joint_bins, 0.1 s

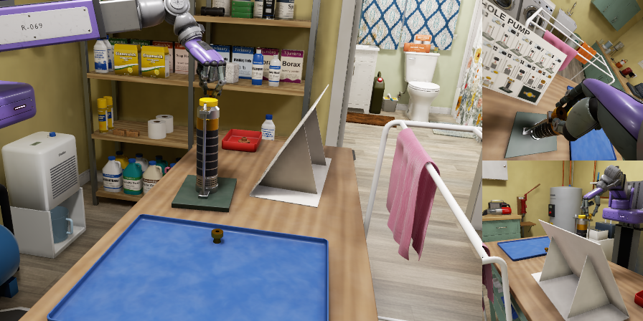R joints -32 99 69 -29 -76 55, 619 265 285, -1 1 -100, 93 -37 -1, 19, tips 16 30 122, 24 65 123, 6 64 123, -8 28 66, -17 31 57. Torso joints 705. Base. Camera 908 -838 503, -17 92 -34, 98 19 5

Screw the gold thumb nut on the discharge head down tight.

126 127 144 122 105 162 11 128 128 128 128 128 128 128 128 128 128 128 128 128 128 128 128 128 128 128
